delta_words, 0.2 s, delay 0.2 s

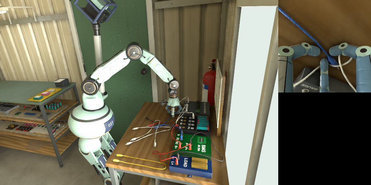R 190 711 1202, 0 100 0, 23 0 97, 22, tips 0 -19 132, 16 10 133, -17 9 132. Base. Camera 711, -4 39 92, 100 9 0

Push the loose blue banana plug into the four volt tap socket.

R down 1 tipaway 0 close 16t500507500i492495500m508496500 B500500500
